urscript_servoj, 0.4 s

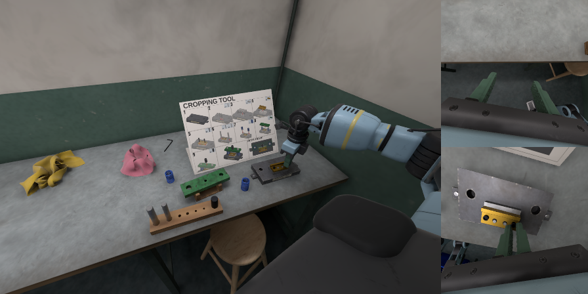R joints 75 77 -57 91 -99 84 -2, 448 -536 64, 0 0 -100, 25 -97 0, 9. L joints 60 74 -35 127 -109 73 20, 461 330 146, 42 -20 -89, -44 -90 0, 68. Torso joints 426. Base. Head -32 39. Camera 176 -45 546, 66 -41 -63, -53 -85 0
servoj([1.3027, 1.3460, -0.9971, 1.5932, -1.7193, 1.4678, -0.0401]) # right
rq_move(235) # right
servoj([1.0489, 1.2965, -0.6101, 2.2175, -1.8949, 1.2722, 0.3491]) # left
rq_move(98) # left
set_torso([0.426])
set_base([0.000, 0.000, 0.0000])
set_head([-0.5578, 0.6822])

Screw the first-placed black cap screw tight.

servoj([1.2782, 1.3374, -0.9648, 1.6012, -1.7272, 1.4793, 0.6054]) # right
rq_move(254) # right
